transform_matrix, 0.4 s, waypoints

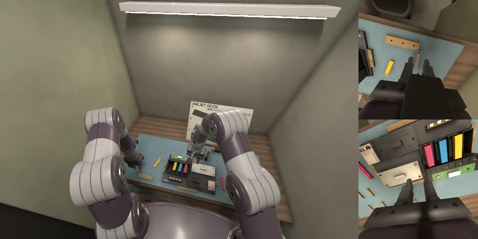R 425 -3 106, 0 0 -100, 16 99 0, 30. L 340 330 69, 0 0 -100, -1 100 0, 28. Base. Camera 22 17 836, 70 13 -70, 18 -98 0
right matrix: -0.987 0.161 -0.003 0.425 0.161 0.987 0.002 -0.003 0.003 0.002 -1.000 0.106; gripper: 0.030
left matrix: -1.000 -0.008 -0.001 0.340 -0.008 1.000 0.001 0.330 0.001 0.001 -1.000 0.069; gripper: 0.028
base: 0.000 0.000 0.000

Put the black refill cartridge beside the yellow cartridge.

right matrix: -0.937 0.350 -0.003 0.507 0.350 0.937 0.000 -0.086 0.003 -0.001 -1.000 0.091
